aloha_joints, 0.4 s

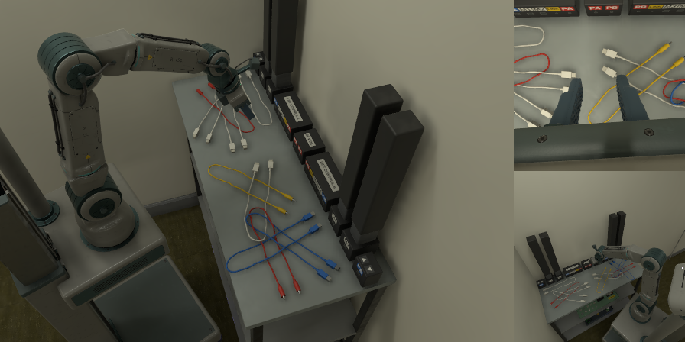R joints 2 4 4 116 -10 37 23, 536 -9 264, 40 -9 -91, -24 -97 -1, 37. Torso joints 545. Base. Camera -1 -788 1168, 37 50 -78, 81 -59 0
[0.039, 0.073, 0.071, 2.025, -0.182, 0.643, 0.404, 0.33, 0.545, 0.000, 0.000, 0.000]

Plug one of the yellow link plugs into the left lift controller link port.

[0.055, 0.227, -0.070, 2.088, -0.335, 0.521, 0.785, 0.31, 0.545, 0.000, 0.000, 0.000]
